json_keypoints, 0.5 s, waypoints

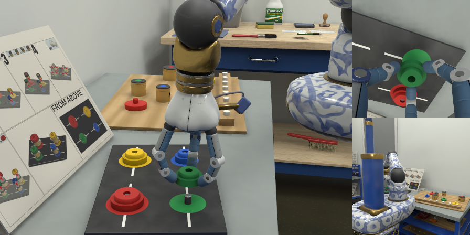R 414 493 66, 5 -2 -100, 0 100 -2, 41, tips 0 -28 146, 25 14 146, -25 14 146. Base. Camera 314 1135 399, 18 -92 -34, -98 -19 0
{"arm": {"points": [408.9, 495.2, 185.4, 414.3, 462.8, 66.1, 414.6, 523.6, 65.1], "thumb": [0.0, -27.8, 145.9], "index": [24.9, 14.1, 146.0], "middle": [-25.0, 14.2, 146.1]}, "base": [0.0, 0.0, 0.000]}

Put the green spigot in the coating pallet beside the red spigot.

{"arm": {"points": [408.9, 494.4, 185.9, 414.3, 469.5, 66.4, 414.6, 515.8, 65.7], "thumb": [0.0, -15.9, 141.5], "index": [9.4, 5.8, 140.0], "middle": [-8.9, 5.2, 139.3]}, "base": [0.0, 10.5, 0.000]}
